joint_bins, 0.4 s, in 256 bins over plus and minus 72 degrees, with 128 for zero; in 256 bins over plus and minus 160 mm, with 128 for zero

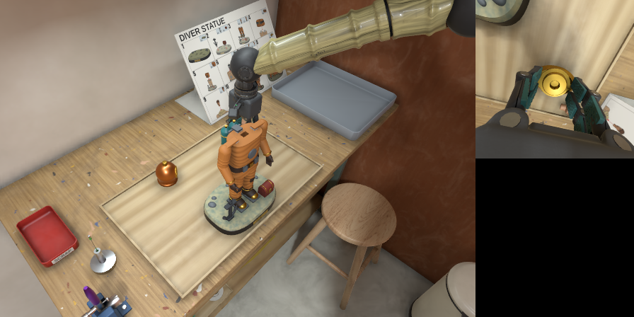R joints 116 31 44 83 119 63 -56, 867 -236 60, 0 0 -100, 100 4 0, 56. Torso joints 570. Base. Camera 373 309 725, 47 -50 -73, -71 -71 3

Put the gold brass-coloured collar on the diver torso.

128 128 128 128 128 128 128 34 128 128 128 128
